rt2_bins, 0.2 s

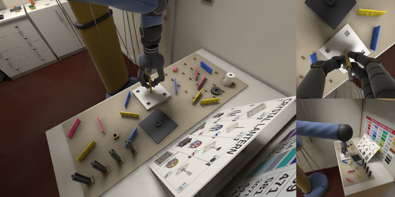R 648 -309 973, -3 -5 -100, -89 -45 5, 0, tips 0 -11 176, 15 14 178, -15 2 175. Base. Camera 952 -676 1472, -41 45 -79, 80 60 -7

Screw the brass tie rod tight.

0 131 128 128 128 128 51 255 128 128 128 128 128 128 128 128 128 128 128 128
